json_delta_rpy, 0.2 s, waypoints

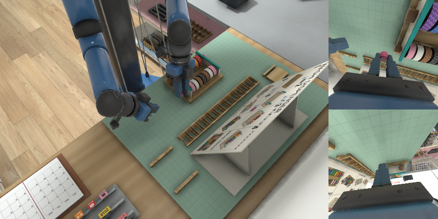R 440 -223 93, 0 64 -77, -100 0 0, 0. L 459 -108 96, 25 -19 -95, 5 98 -18, 21. Base. Camera 856 -507 832, -44 34 -83, 67 74 -5

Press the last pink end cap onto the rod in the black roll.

{"right": {"position": {"x": 0.3, "y": 40.2, "z": -15.3}, "rotation": {"roll": 0.1, "pitch": 0.0, "yaw": 0.0}}, "left": {"position": {"x": -1.4, "y": 17.5, "z": 13.8}, "rotation": {"roll": -3.8, "pitch": 6.0, "yaw": 5.8}, "grip": 0.00}, "base": {"forward": 0.1, "left": 0.1, "turn_left": 0.0}}
